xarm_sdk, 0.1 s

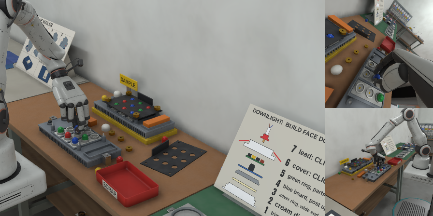R 476 147 74, 0 0 -100, -11 -99 0, 14, tips 21 47 176, 34 80 178, 9 84 178, -14 61 79, -31 59 72. Base. Camera -459 -1275 909, 64 65 -41, 72 -69 1
arm.set_servo_cartesian([476.3, 146.7, 73.7, 179.8, 0.0, -6.1])
arm.set_gripper_position(88)
arm.move_thumb(21.4, 46.5, 175.8)
arm.move_index(33.7, 80.1, 178.0)
arm.move_middle(8.5, 83.9, 177.8)
arm.move_ring(-14.4, 60.6, 79.5)
arm.move_little(-31.4, 59.4, 72.2)
base.move(0.0, 0.0, 0.0)

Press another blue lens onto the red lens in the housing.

arm.set_servo_cartesian([476.7, 146.3, 69.9, 179.8, 0.0, -6.0])
arm.set_gripper_position(1)
arm.move_thumb(21.8, 55.3, 173.4)
arm.move_index(32.8, 75.5, 176.1)
arm.move_middle(8.4, 79.0, 175.8)
arm.move_ring(-14.6, 60.9, 79.0)
arm.move_little(-30.8, 59.3, 72.3)
base.move(0.0, 0.1, 0.0)
